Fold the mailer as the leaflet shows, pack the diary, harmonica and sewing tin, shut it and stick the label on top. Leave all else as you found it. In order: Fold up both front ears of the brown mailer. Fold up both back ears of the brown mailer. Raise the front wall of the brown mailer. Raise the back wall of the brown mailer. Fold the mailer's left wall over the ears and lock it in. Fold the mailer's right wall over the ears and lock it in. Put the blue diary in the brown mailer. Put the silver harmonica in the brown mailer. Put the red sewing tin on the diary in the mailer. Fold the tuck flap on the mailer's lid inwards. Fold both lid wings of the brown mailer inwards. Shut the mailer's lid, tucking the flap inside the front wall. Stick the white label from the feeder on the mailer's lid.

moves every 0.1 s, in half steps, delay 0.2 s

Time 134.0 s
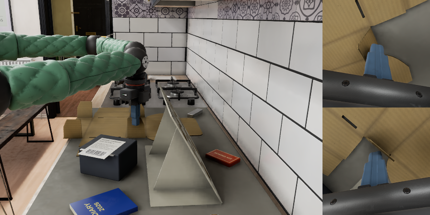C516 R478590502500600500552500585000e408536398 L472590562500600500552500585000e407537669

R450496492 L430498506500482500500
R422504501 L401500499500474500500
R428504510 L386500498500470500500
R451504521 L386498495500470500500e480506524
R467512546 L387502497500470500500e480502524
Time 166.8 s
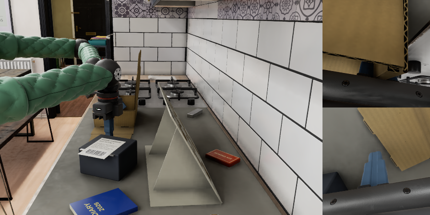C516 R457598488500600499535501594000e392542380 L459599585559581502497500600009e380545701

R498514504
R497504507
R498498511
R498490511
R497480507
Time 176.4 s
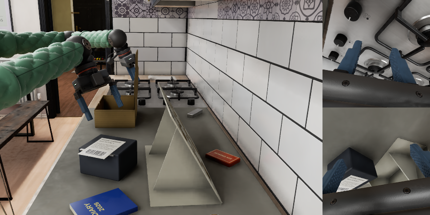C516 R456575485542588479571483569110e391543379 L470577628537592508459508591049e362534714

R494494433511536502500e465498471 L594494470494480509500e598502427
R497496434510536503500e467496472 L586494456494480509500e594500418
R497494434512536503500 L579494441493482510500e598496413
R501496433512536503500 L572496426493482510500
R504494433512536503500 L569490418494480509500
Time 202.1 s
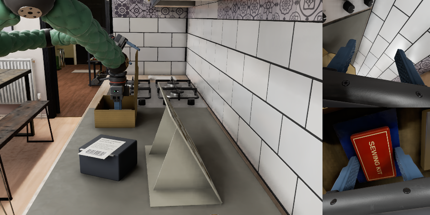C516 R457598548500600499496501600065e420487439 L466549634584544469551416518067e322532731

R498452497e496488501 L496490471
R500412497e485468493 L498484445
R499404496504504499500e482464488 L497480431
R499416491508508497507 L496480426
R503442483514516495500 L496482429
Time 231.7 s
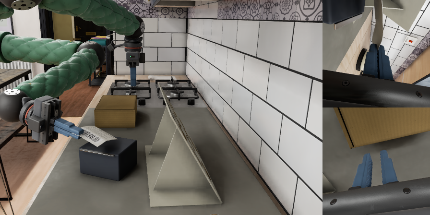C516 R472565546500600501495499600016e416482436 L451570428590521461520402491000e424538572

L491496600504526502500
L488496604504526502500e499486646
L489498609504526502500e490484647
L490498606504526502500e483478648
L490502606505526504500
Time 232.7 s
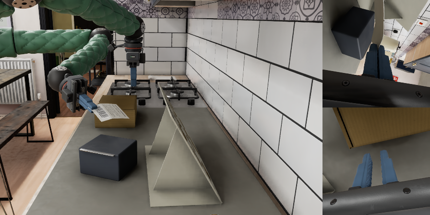C516 R472565546500600500495499600016e416481435 L449569479565529429517404477000e420527640

L490498606503526505500e434464614
L490498606504526502500
L488500604504526502500
L491498607505526504500
L490498606505526504500
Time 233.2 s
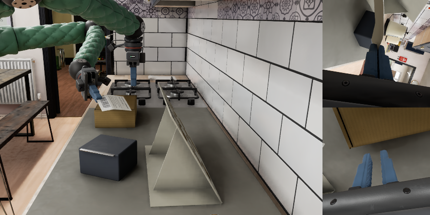C516 R472565546500600500495500600016e416481435 L446569507546533417513405470000e404517672

L490498606505526504500
L491500605505526504500
L492498606505526504500
L491498605505526504500
L493498593507522503500
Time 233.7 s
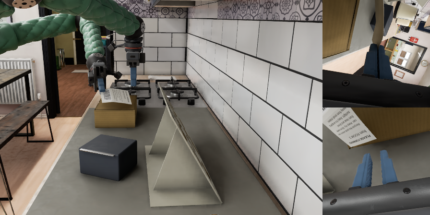C516 R472565547500600500495500600016e416481435 L444569536525536410508407464000e384502693

L492500582506520501500
L495498558504514502500
L498498538503510500500
L499498516
hold
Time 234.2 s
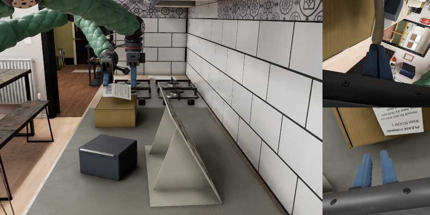C516 R472565547500600500495500600016e416481435 L443570559507540408503408460000e370492701

hold
hold
hold
hold
L498496497
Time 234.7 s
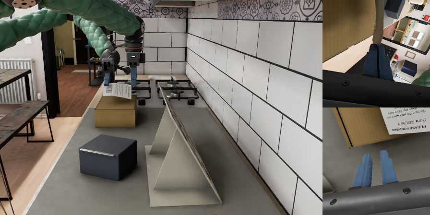C516 R472565547500600500495500600016e416481435 L443570562505540409502408460000e369492702

L498498494
L500498493
hold
hold
hold
R478522531499500498500 L494526502501502502500
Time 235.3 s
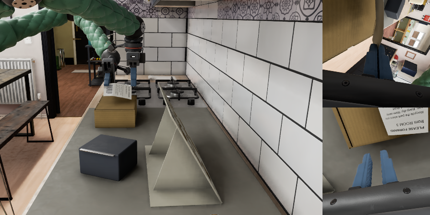C516 R472565547500600500495500600016e416481435 L443570561505540409502408460000e370492701

R461548560 L492552506
R459560566 L491558509
R468556552 L493544507
R478554528500502500500 L494522502
R489552508e517534527 L495506496
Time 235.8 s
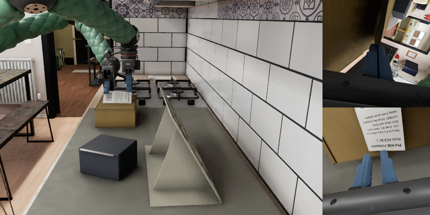C516 R466575558500600499495501600016e420484443 L442579563504541409502409459000e371497702

R496538498
R496528498
R497512500 L497496500
L497498500500502500512
hold
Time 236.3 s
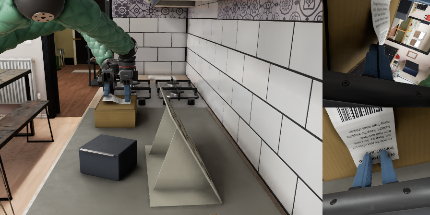C516 R465585560501600500496500600016e423489447 L442581563504541409502409459000e372500703

L498496501
L498496501
L498496504
L498496521
L496496542e474524526
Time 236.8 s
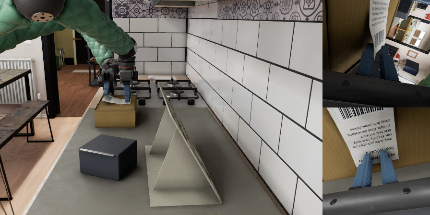C516 R464585560501600500496501600015e423489447 L441581563504541409502409459012e372500703

L494492556e461538538
R497506500 L495484562e451544545
R497496500 L494466571e439544549
R492486499 L494454581500500500532e432538546
R458484496 L493442586e427536545
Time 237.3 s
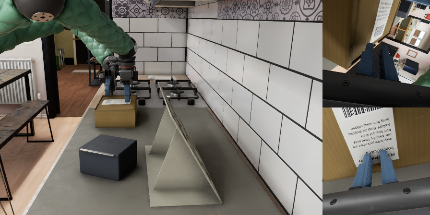C516 R464585560501600499496501600015e423489448 L441579576504541409502409459012e362505711

R424490493 L491436583
R435506492 L489432581
R475520493 L492438572
R499518496 L498462546
R503506498 L502486516
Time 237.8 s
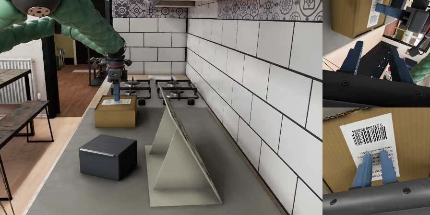C516 R453585560501600499495501600016e421486445 L439564599504541409502409459044e341511723

R502496496
R495486496 L499498496
R462482495e495488503
R428486495e493484500
R439504494e501500504
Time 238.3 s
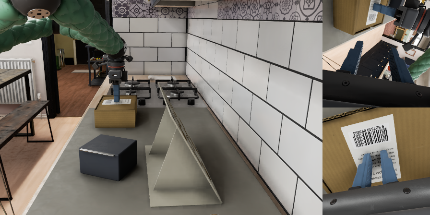C516 R453584560500600500496500600016e421487444 L440562603504541409502409459044e337512724

R472522495e510518510
R498522497
R503508498
R503494498
R503478498
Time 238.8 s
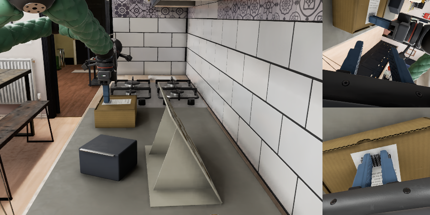C516 R443586559501600500495500600016e420484444 L439561603504541409502409459044e336512725

R501458494
R496444491500500500540
R496446481500500500540e490484490
R498458467500500500540e489488481 L496496498
R503466446500500500525e485494459
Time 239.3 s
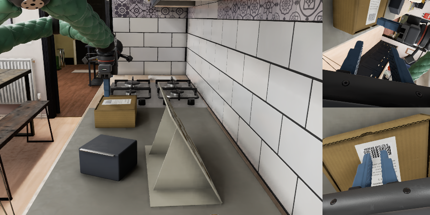C516 R444578559500600499495501600024e418482442 L440561603504541409502409459044e336512725

R506466429e480500441
R505464418e475500434
R502464417e472500434
R501464426e474500443
R499472437e479504454
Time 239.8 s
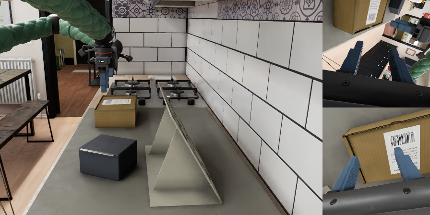C516 R445569542500600500495500600060e411478427 L440561603504541409502409459044e336512725

R502478454
R502484469
R500492483
hold
hold
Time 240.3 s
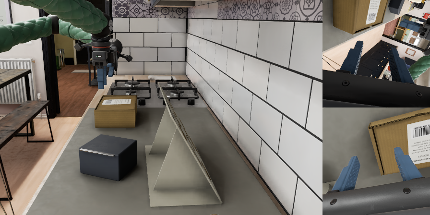C516 R445563530500600499495501600060e404477414 L440561603504541409502409460044e336512725

hold
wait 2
R498498494
hold
R498498494
hold
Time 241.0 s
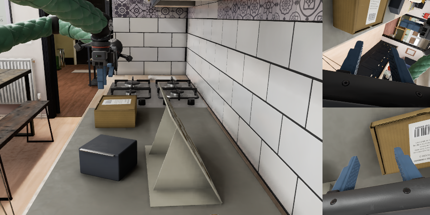C516 R445563529500600499495501600060e404477413 L440561603504541409502409459044e336512725

hold
hold
hold
hold
hold
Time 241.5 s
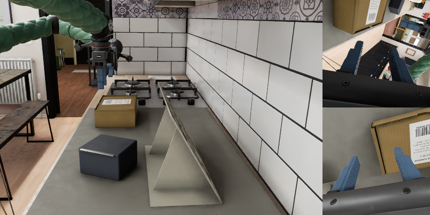C516 R445563529500600499495501600060e404477413 L440561603504541409502409459044e336512725

hold
hold
hold
hold
hold
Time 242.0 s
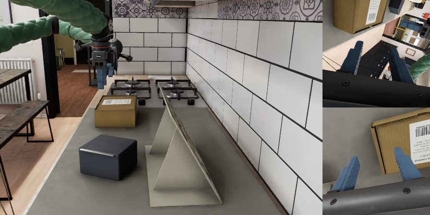C516 R445563529500600499495501600060e404477413 L440561603504541409502409459044e336512725

done
